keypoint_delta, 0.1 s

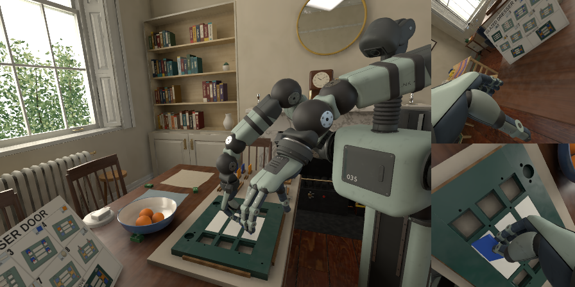R 66 431 698, 64 75 -18, -66 66 36, 0, tips 12 35 104, 20 45 106, 5 46 105, -8 36 47. L 85 236 392, 0 100 0, 90 0 44, 81, tips 13 10 103, 18 -89 104, 3 -89 105, -11 -90 102. Base. Camera 539, -1 23 97, 100 6 0

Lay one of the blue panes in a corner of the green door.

R489514461510488494512490494t507540470i494476486m498478486r500500500 B500500500
